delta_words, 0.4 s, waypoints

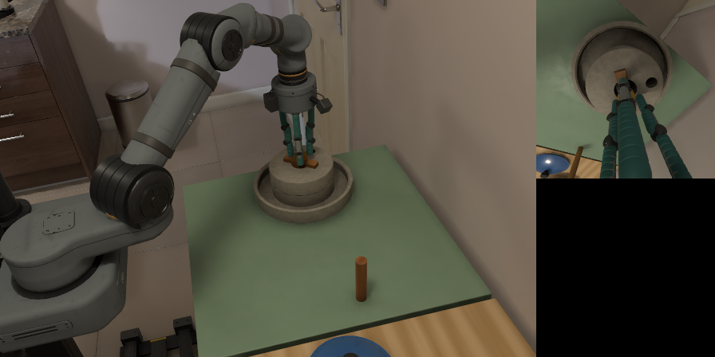R -1 694 1013, 0 100 0, 5 0 100, 38. Camera 1593, -7 60 80, 99 11 0

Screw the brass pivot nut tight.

R near 1 cw 13 close 14
